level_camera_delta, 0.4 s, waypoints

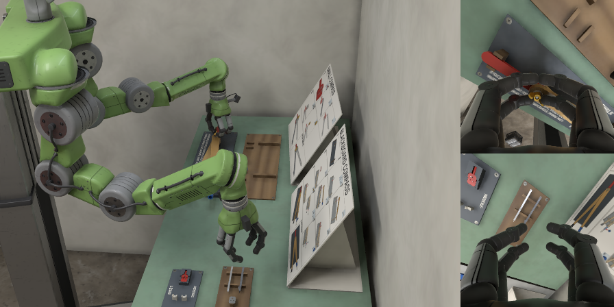R 0 912 1085, 11 99 9, 88 -14 46, 29, tips 18 -23 147, 18 22 147, -18 22 147, -18 -23 147. L -74 991 1832, 0 100 0, 51 0 -86, 0, tips 18 7 131, 18 -5 130, -18 -12 131, -18 14 131. Base. Camera 1035, -2 51 86, 100 4 0

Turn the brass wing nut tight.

R500500500500500500499t500500499i500501500m500501500r500500500 L501500484500605500500t500498499i500503499m500503499r500497499 B500500500
